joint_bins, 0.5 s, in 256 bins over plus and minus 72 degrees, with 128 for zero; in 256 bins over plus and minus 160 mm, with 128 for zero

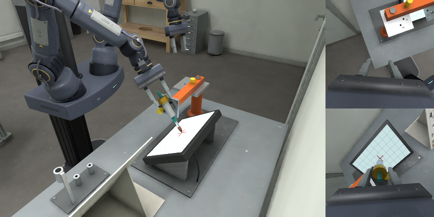R joints -12 29 7 111 -77 36 126, 538 -138 234, 58 -10 -81, -65 -66 -38, 49. L joints 3 10 -2 105 -9 48 -38, 462 259 281, 27 -19 -95, -57 -82 0, 50. Torso joints 529. Base. Camera 831 -801 690, -33 75 -57, 92 40 -1

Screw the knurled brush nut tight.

135 129 137 128 126 132 24 114 128 128 128 128 128 128 128 116 128 128 128 128
